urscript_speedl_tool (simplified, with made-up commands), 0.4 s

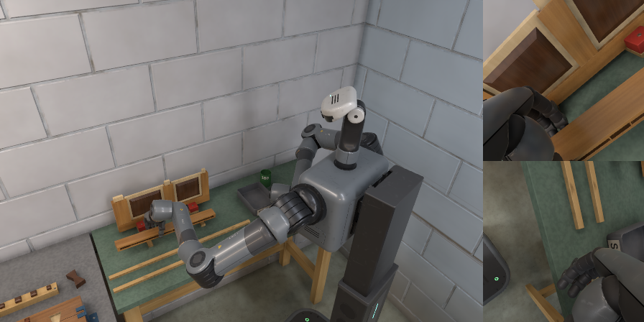R 194 1093 1074, 64 76 -4, -62 56 55, 50, tips 17 13 123, 27 80 125, 6 80 125, -16 80 121. L -343 1109 1074, -6 100 -5, 53 -1 -85, 33, tips 16 -19 123, 25 -69 125, 6 -69 124, -15 -69 121. Base. Camera 1180, 0 58 82, 100 0 0

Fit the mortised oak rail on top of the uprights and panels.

right: speedl(in_tool([0.000, 0.000, 0.000, 0.00, 0.00, 0.00]), a=5)
right: rq_move(121)
right: set_thumb([0.000, 0.000, 0.000])
right: set_index([0.000, 0.000, 0.000])
right: set_middle([0.000, 0.000, 0.000])
right: set_ring([0.000, 0.000, 0.000])
left: speedl(in_tool([0.020, -0.022, -0.113, 0.04, -0.16, 0.12]), a=5)
left: rq_move(206)
left: set_thumb([0.000, 0.000, 0.000])
left: set_index([0.000, 0.000, 0.000])
left: set_middle([0.000, 0.000, 0.000])
left: set_ring([0.000, 0.000, 0.000])
set_base([0.000, 0.000, 0.000])
